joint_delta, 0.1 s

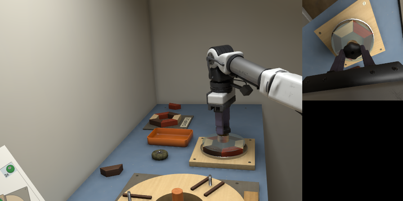R joints -93 97 74 122 76 100 145, 575 205 92, 0 0 -100, -7 100 0, 40. Torso joints 573. Camera 163 1063 467, 60 -75 -27, -79 -60 -9

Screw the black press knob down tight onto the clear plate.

R501494496501502507604516
